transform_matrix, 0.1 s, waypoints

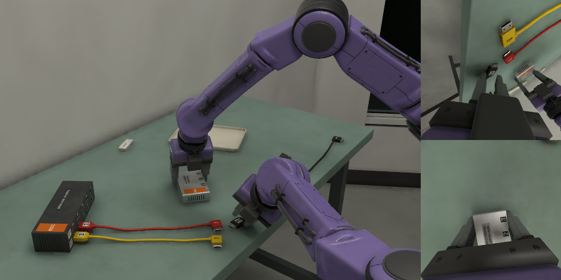R 519 -522 21, 3 -37 -93, -100 -10 0, 65. L 417 -333 28, 18 -62 -76, 68 -48 55, 22. Camera 604 476 601, -12 -89 -43, -99 14 0
right matrix: 0.089 -0.995 0.035 0.519 -0.923 -0.096 -0.373 -0.522 0.374 0.001 -0.927 0.021; gripper: 0.065
left matrix: 0.707 0.684 0.179 0.417 0.619 -0.478 -0.623 -0.333 -0.340 0.552 -0.761 0.028; gripper: 0.022

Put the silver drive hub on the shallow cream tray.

right matrix: 0.089 -0.995 0.036 0.516 -0.923 -0.096 -0.373 -0.530 0.375 0.000 -0.927 0.054; gripper: 0.055
left matrix: 0.707 0.684 0.180 0.416 0.619 -0.477 -0.624 -0.332 -0.341 0.552 -0.761 0.027
